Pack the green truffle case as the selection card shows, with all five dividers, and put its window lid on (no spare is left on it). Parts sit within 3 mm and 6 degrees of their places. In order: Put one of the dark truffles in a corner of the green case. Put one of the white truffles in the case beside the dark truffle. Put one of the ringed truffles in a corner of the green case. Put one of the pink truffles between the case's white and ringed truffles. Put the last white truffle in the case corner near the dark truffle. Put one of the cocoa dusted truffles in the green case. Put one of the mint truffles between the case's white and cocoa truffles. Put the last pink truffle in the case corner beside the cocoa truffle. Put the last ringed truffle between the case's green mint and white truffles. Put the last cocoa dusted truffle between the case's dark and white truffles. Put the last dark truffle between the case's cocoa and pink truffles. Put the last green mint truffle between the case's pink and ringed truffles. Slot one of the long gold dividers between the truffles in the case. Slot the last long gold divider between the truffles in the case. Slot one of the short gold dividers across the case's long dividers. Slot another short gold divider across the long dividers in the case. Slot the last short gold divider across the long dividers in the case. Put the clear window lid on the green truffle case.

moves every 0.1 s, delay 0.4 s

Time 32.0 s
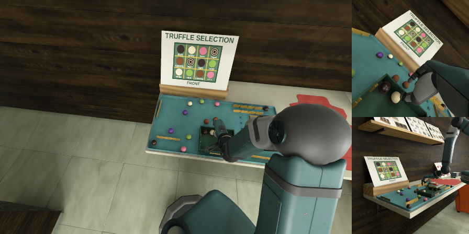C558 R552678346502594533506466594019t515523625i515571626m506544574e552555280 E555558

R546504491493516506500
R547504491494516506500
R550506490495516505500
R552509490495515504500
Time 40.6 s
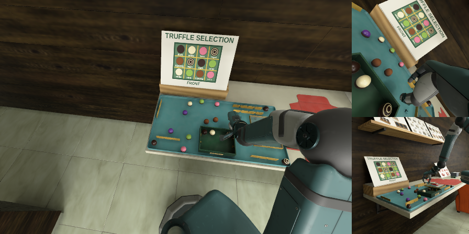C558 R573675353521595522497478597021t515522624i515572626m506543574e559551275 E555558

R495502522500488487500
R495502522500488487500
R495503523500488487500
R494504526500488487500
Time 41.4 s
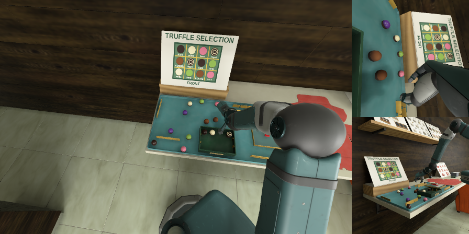C558 R570676374547582534455489589021t515522624i515572626m506543574e556560284 E555558

R494509530501497498500
R496505518
R498502508
hold
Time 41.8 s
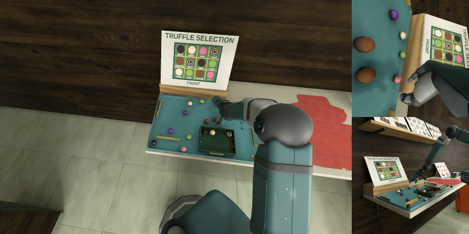C558 R568680390554573541440499580021t515522624i515572626m506543574e554571291 E555558

R499500500
hold
R500501500
R500506499
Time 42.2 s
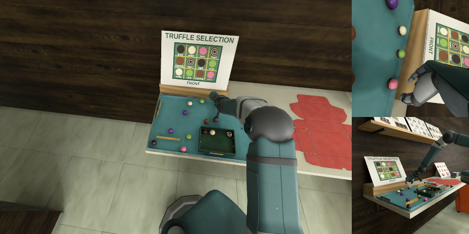C558 R567683400554572543438500579021t515522624i515572626m506543574e554578295 E555558

R500512499
R500518500
R500522500t500505500i499494499
R500517500
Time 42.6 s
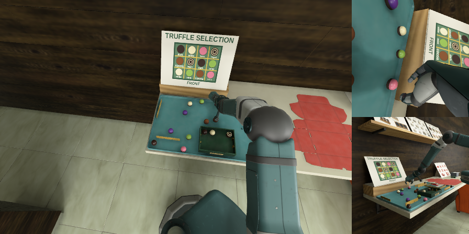C558 R567683400554572543438500579021t515522624i515572626m506543574e554579296 E555558

R500511499t500505500i500494500
Rt500504500i500496500
Rt500499500i501500500
Rt501503499i501496499m500500499
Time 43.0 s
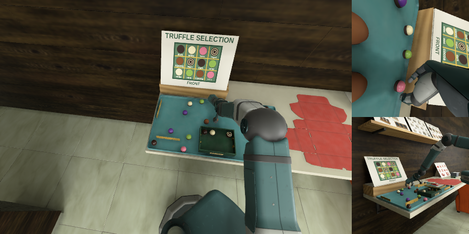C558 R567690400554572543438500579020t515522624i515571626m506543574e554584298 E555558

Rt501506498i501493498m500500497
R500499500t501506499
R500493500t501506499m500500497
R500485500m500500497
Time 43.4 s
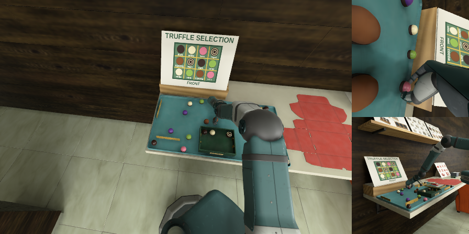C558 R567693400554572543438500579014t515526625i515567626m506543574e554586298 E555558

R500472498m500500497
R499463494m500500497
R499467482
R499477469m500500497
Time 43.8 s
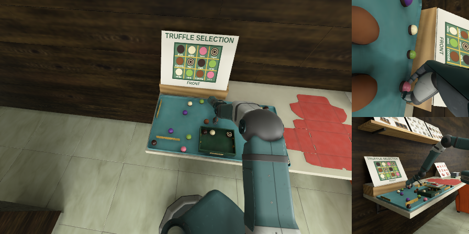C558 R567692399554572543438500579013t515527624i515566625m506543571e554585298 E555558

R498487458
R497494450
R498498446m500501498
R498500445
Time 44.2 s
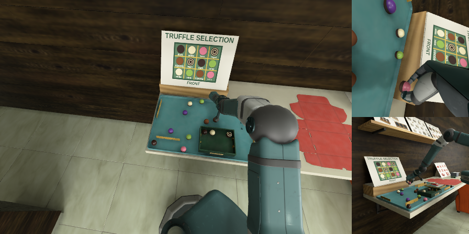C558 R566679396554572543438500579012t515527624i515566625m506543568e553573293 E555558

R498503445
R498506446
R499509449
R499510454
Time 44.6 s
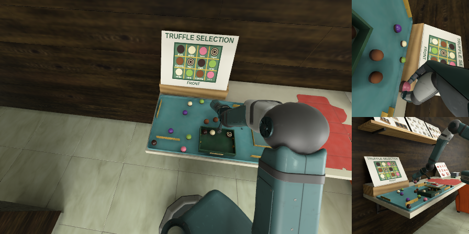C558 R564675375554572543438499579013t515527624i515566625m506544565e553560284 E555558

R499509467
R500507480
R501504490
hold
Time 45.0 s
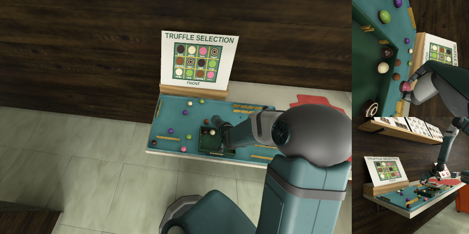C558 R563677352554572543438499579013t515527624i515566625m506544564e552554278 E555558

hold
hold
R500507500
R500515500
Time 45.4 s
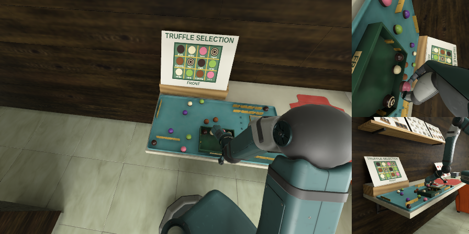C558 R562680342554572543438500579013t515527624i515566625m506544564e552553278 E555558

R500523501500499499500
R500526500
R499520500500500500500
R500511500t500504499i500496499
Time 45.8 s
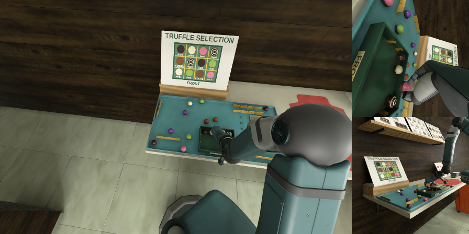C558 R562682342554572543438500579013t515527624i515566625m506544564e552554279 E555558

R500505499t500501500i500499500
Rt500499500i500501500
Rt500497500i500503500
hold
